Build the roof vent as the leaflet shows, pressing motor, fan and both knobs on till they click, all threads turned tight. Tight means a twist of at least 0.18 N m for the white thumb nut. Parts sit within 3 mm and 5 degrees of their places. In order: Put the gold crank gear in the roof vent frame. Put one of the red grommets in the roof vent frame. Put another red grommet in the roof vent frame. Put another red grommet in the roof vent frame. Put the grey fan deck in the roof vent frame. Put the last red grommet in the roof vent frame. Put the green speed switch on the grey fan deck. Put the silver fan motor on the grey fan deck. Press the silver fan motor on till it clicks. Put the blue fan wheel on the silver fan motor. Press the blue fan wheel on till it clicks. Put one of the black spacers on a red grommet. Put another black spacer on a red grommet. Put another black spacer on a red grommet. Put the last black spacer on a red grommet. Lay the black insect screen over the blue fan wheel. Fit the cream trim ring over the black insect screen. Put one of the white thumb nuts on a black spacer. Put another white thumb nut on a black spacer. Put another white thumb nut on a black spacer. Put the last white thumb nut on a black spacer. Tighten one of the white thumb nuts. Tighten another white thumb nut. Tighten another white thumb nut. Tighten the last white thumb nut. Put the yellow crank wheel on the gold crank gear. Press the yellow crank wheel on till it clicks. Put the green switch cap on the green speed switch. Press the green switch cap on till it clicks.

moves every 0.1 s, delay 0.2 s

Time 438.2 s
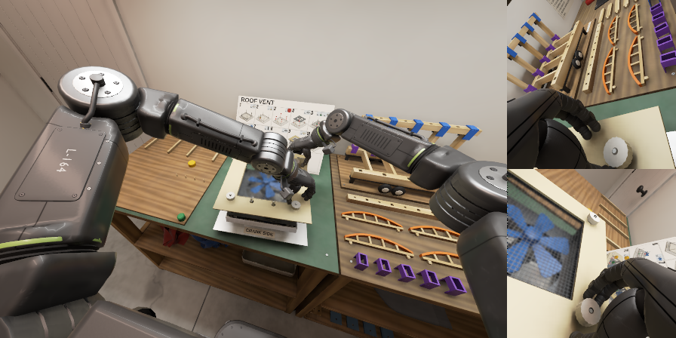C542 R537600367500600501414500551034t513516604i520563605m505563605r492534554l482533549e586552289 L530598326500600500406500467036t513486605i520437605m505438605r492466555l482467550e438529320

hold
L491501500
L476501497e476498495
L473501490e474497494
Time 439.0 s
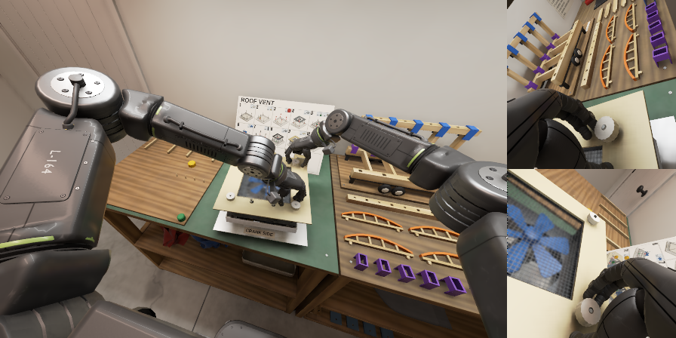C542 R537600367500600500414500551034t513516604i520563605m505562605r492534554l482533549e586552289 L524599323500600500406500466035t512484604i519435605m505438605r492466555l482467550e432529319

L527501491i500507500e529498504
L524501514i500503500m501506499
L512501534i499500500
L491501535i500499500m500500499
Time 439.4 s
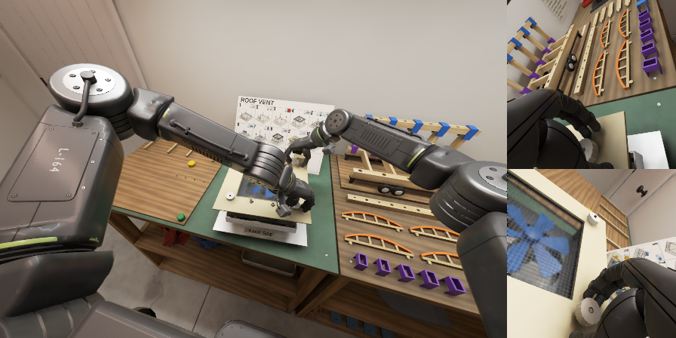C542 R537600368500600501414500551034t513516604i520563605m505563605r492534554l482533549e585552290 L529599317500600500406500467034t512484604i520438605m505437606r492466555l482467550e436528320

L472501524m500499500
L471501505t495493500m500499500
L483501486t498497500e483498496
L498501474t500499500e501495498
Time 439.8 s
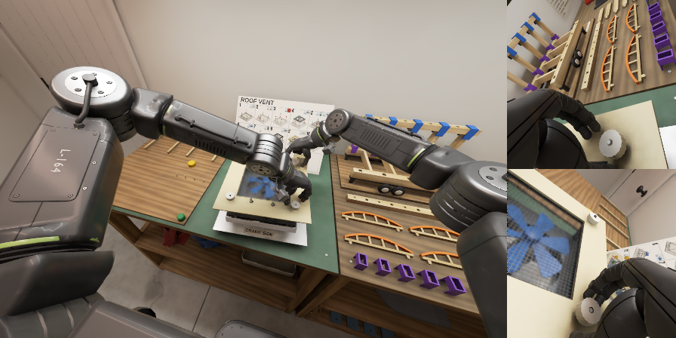C542 R537600367500600501414499551034t513516604i520563605m505563605r492534554l482533549e585552290 L526599325500600500406500467035t513485605i520438605m506437605r492466555l482467550e436529320

L509501468e512494501
L519501475e521496503
L528501491t500501500i500507499e529499505
L524501514m500506499e523501504
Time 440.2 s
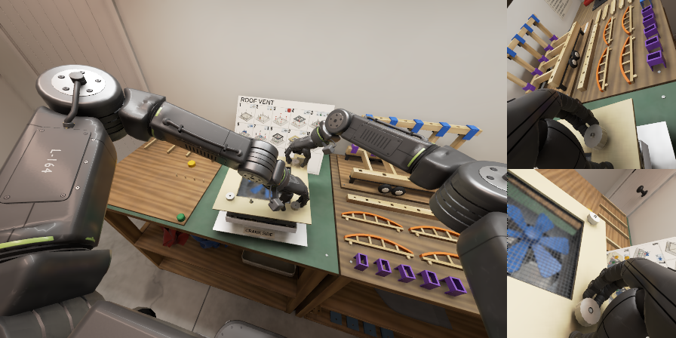C542 R537600367500600500414500550034t513516604i520563605m505563605r492534554l482533549e585552289 L525599318500600500406500466037t513483605i520434606m505432606r492466555l482467550e432528319

L512501534i500501500e509502502
L491501535i500499500m500501500
L472501524
L471501505t495493499
